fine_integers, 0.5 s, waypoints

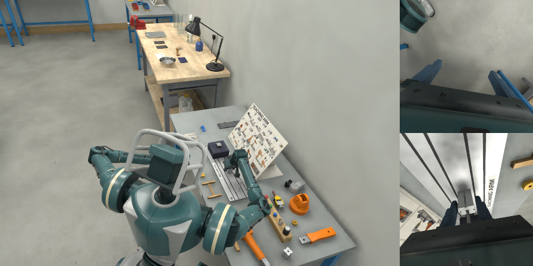R 618 -92 807, 32 28 -90, -65 76 0, 41. L 413 288 684, 0 0 -100, 71 70 0, 110. Base. Camera -504 -321 1956, 73 28 -62, 39 -92 5
61812,-9152,80690,-9482,25487,2131,4050,41330,28810,68443,12056,28953,-10,11000,0,0,0

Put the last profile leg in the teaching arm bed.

59307,-10172,84366,-9483,25497,2165,4050,41332,28812,68455,12055,28952,-9,11000,10,-9,2
